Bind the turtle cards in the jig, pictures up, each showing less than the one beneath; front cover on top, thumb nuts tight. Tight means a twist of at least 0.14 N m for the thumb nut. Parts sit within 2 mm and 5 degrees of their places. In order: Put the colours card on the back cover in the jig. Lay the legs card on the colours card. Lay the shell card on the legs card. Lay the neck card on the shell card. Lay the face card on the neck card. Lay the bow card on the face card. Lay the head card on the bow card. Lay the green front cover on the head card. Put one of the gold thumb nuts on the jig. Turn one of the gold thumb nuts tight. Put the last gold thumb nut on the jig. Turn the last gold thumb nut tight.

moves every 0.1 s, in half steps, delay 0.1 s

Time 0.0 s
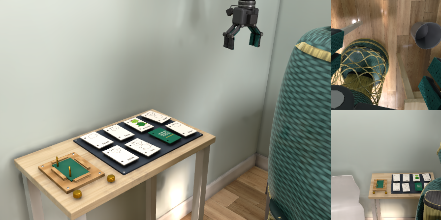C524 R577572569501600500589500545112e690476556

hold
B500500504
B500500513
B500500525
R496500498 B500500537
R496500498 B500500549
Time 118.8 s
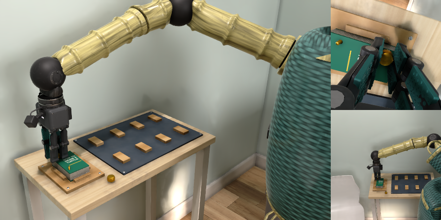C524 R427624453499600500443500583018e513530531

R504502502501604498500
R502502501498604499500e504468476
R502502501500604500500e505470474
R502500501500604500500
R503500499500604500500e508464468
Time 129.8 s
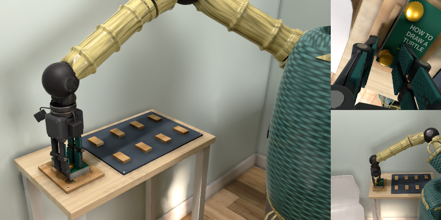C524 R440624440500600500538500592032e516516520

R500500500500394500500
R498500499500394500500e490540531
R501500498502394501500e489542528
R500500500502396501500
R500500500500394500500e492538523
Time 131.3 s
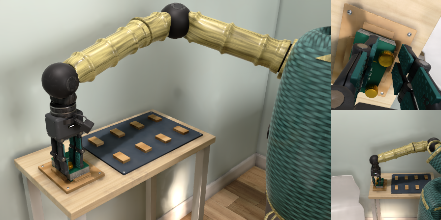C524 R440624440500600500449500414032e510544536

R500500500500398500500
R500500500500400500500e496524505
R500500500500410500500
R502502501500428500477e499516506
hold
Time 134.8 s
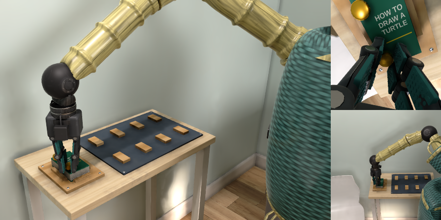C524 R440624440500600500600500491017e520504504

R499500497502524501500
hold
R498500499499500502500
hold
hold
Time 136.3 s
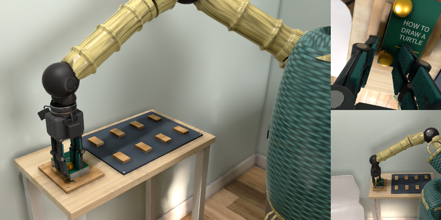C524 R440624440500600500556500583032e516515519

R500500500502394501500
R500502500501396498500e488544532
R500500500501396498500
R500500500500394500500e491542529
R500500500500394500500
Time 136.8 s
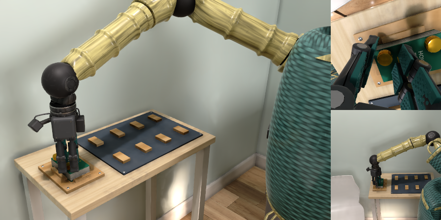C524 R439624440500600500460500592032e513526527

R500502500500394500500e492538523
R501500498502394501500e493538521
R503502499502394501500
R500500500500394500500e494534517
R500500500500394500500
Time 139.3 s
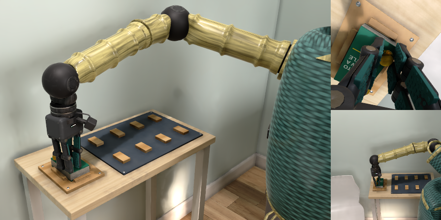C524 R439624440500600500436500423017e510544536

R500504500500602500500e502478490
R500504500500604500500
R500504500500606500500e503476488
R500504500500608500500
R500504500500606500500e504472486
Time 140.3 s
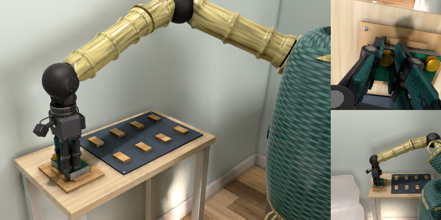C524 R439624440500600500447500585017e513529529

R501502498500606500500e509462476
R501502498500606500500
R500502500500606500500e510460469
R501502498500606500500
R499502497500606500500e511460461
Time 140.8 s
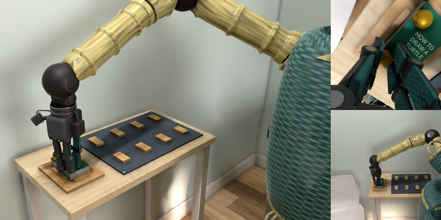C524 R440624440500600500552500585017e515516520

R499500497500606500500
R501500498500606500500e513460457
R501500498500606500500
R501500498500598500500e514464454
R498500499500580500500
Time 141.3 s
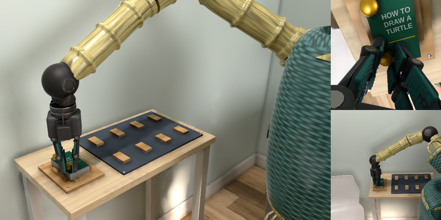C524 R440624440500600500600500504017e519506508

R498500499500554500500
R498500499502524501500
R500500500501506503500
hold
hold
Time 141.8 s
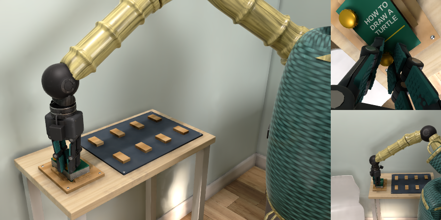C524 R440624440500600500598500479017e520503503

R500500500500488500515e496510514
R500500500500476500500
R499498502500468500500
R500494500500458500500
R500496500500434500500e491524535
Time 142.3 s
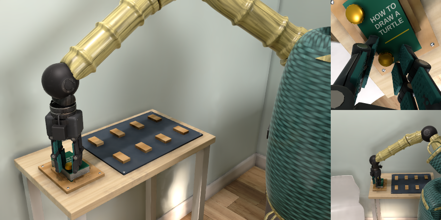C524 R440624440500600500600500498032e520505506

R499500502502410501500e487536549
R499502502500398500500
R500500500500394500500e486542544
R501500498500394500500
R500502500500394500500e487542538
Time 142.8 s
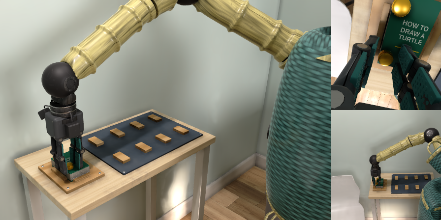C524 R440624440500600500557500582032e516516520

R500500500502394501500e488544536
R500500500502396501500
R501502498500394500500e490540526
R501500498500394500500e489542528
R501502503500394500500
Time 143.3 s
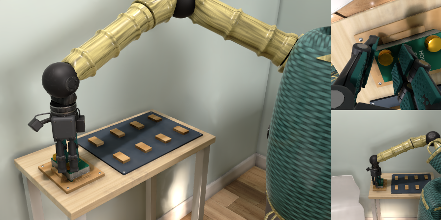C524 R440624440500600500471500596032e514525527

R502502501502394501500e493538521
R501500498502394501500
R498500499501394498500e493536515
R500500500500394500500e492536514
R503502499500394500500e495534515
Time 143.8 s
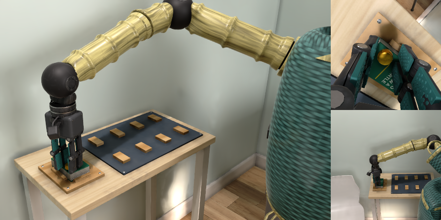C524 R439624440500600500402500517032e511537533

R500500500500396500500
R500500500502396501500e496526509
R501500498502394501500e495530511
R502502501500394500500
R500500500500398500500e497524507
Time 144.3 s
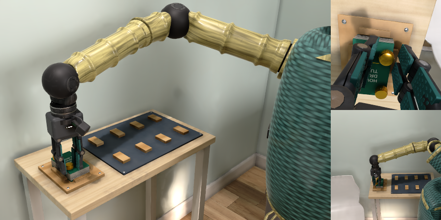C524 R440624440500600500432500427032e510544536

R500500500500398500500
R500500500500400500500e496526505
R500500500500400500500
R500502500500410500500e497520503
R500498500500426500477
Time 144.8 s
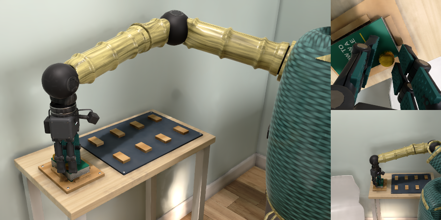C524 R439624441500600500517500402032e509550538

hold
R501500498502504501500e500502500
R501502498500528500500e497504497
R500504500500538500500
R500506500500558500500e500490496
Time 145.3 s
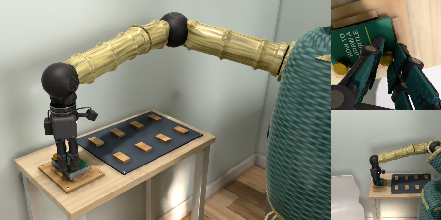C524 R440624440500600500517500401017e509550537

R500506500500584500500e502486496
R500506500500598500500e502480495
R500506500500604500500e502480495
R500504500500604500500e502480495
R500504500500604500500
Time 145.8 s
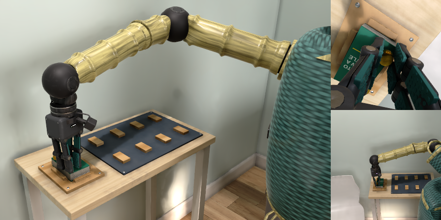C524 R440624440500600500435500424017e510545536

R500504500500604500500e503478493
R500504500500604500500
R500504500500606500500e503474488
R500504500500608500500
R500504500500608500500e504472486
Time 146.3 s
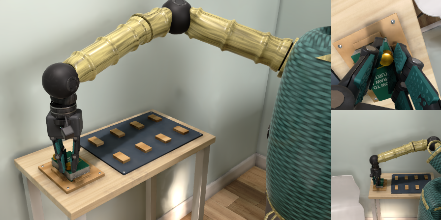C524 R440624440500600500400500502017e511539534

R500504500500606500500
R500504500500608500500e505470485
R500504500500608500500
R500504500500606500500e506466481
R500504500500608500500
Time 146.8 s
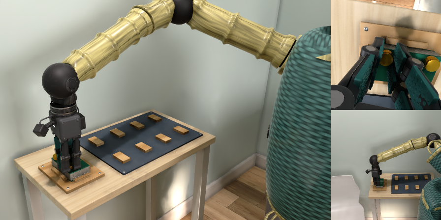C524 R440624440500600500457500590017e513528529

R500502500500608500500e509464476
R500502500500606500500
R500502500500606500500e509462471
R500502500500608500500
R500502500500608500500e511460466
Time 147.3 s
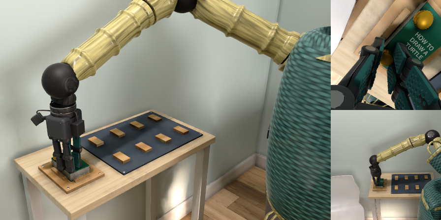C524 R440624440500600500554500584017e515518521

R500502500500606500500
R500502500500606500500e513458457
R501502498500606500500e514460456
R499502497502596501500
R498500499502580501500e513470457
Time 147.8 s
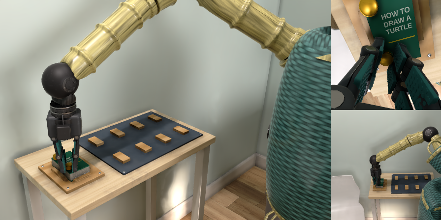C524 R440624441500600500600500503017e519507509

R498500499502556501500
R501500498
R501500498499506502500
R500500500
R498500499
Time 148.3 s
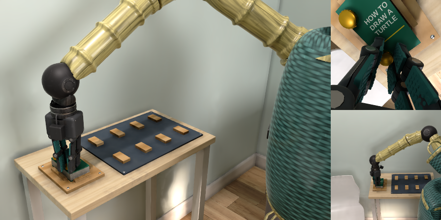C524 R440624440500600500597500477017e520505506

R498500499500492500515
R499500497502482501500
R500500500502474501500
R502496501500466500500e496512524
R501496503500448500500
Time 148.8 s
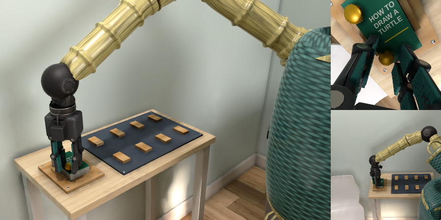C524 R440624440500600500600500496032e519506508

R499498502500420500500e489530543
R501500498500400500500
R499500502500392500500e487544549
R500502500500392500500
R500502500500394500500e487546538
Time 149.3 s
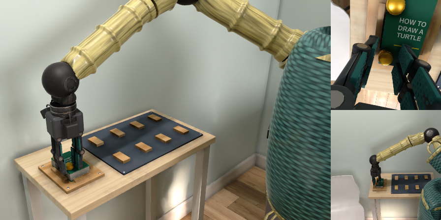C524 R439624441500600500565500576032e516516520

R501500498502394501500e488544536
R500500500502394501500
R500500500500394500500e490540526
R500502500501394498500e490544526
R501502503500394500500e491540524
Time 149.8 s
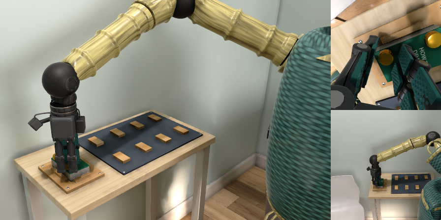C524 R439624440500600500471500596032e513527528

R503500499500392500500e493536521
R501500498502392501500e493536516
R498500499502394501500
R500502500500396500500e493534515
R502500501500396500500
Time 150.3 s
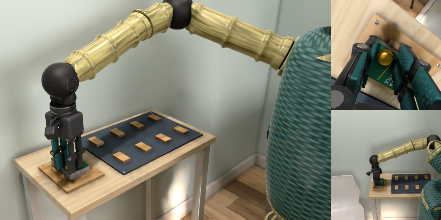C524 R439624440500600500404500526032e511537533

R500502500500398500500e494534513
R501500498502398501500
R501500498500398500500e496528509
R500498500500398500500
R500500500500398500500e497524507
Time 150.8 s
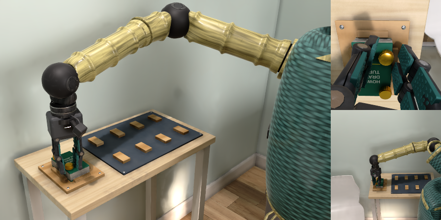C524 R439624440500600500424500436032e510544536

R500502500502398501500e495530506
R500502500500398500500
R500500500500398500500e498520505
R502500501500402500500e498520505
R501500498500414500500e498516504
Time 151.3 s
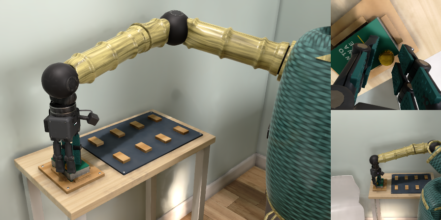C524 R440624440500600500508500400032e509550538

R500500500500432500477
R500500500502472501500e498506499
R500500500500510500500
R500502500500530500500
R500504500500540500500e501494498
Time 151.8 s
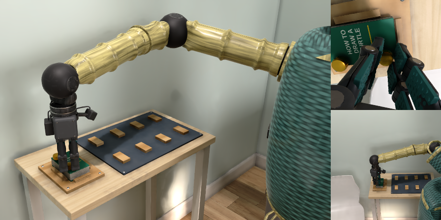C524 R439624440500600500526500403018e509551538

R500504500500564500500e501494498
R500504500500588500500
R500504500500600500500e501484494
R500504500500604500500
R500504500500602500500e502480495
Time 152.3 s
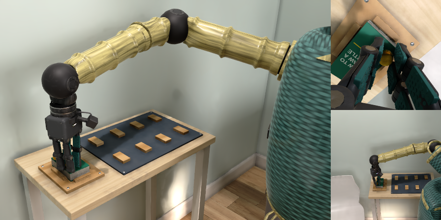C524 R439624440500600500450500413018e510547536

R500504500500602500500
R500504500500602500500e503478493
R500504500500602500500e504480495
R502504501500604500500e503478493
R502504501500606500500
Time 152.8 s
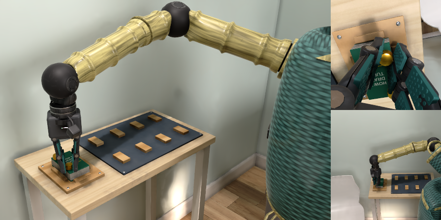C524 R439624440500600500400500492018e511540534

R500504500500606500500e505472489
R500504500500606500500
R500504500500606500500e505470485
R501504498500606500500
R501502498500606500500e506466481
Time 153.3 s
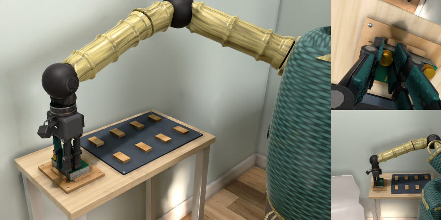C524 R439624441500600500431500573017e512534531

R501502498500608500500
R501502498500606500500e506466477
R501502498500604500500
R501502498500606500500e508462473
R501502498500606500500
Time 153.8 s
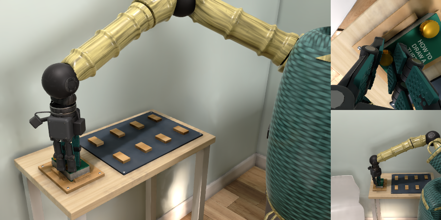C524 R440624440500600500535500594017e514522524

R501502498500606500500e510462467
R499502497500606500500
R499502497500606500500e512460459
R499500497500606500500
R499500497499596502500e512464459
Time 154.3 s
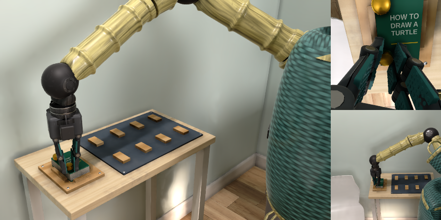C524 R440624440501600500598499522017e517510513

R499500497499580502500
R498500499499552502500
hold
R499500497502504501500
hold
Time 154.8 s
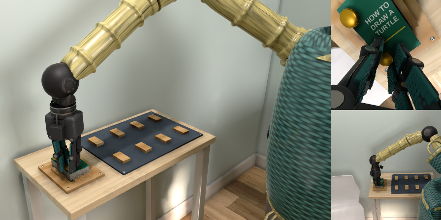C524 R440624440501600500598500481017e519506508

R500500500
R500500500499496502514
R500500500499486502500e495510515
R498500499500474500500
R499498502500466500500
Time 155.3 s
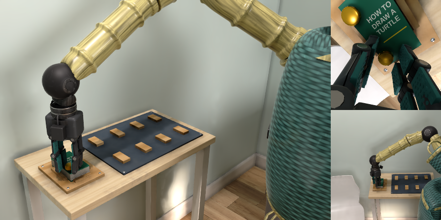C524 R439624440500600500600500490032e518507510

R500496500500454500500
R500496500500428500500e492526532
R500498500500406500500e487538543
R500502500500398500500e486544544
R500500500502394501500e486544540
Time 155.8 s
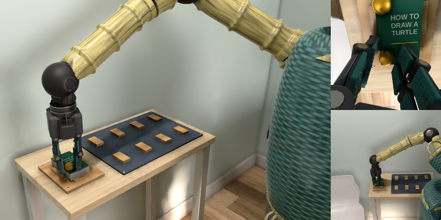C524 R439624440500600500581500558032e516515519

R500500500502394501500
R500500500500394500500e490540533
R500502500500396500500e490544533
R500502500502394501500
R502500501502394501500e490538522
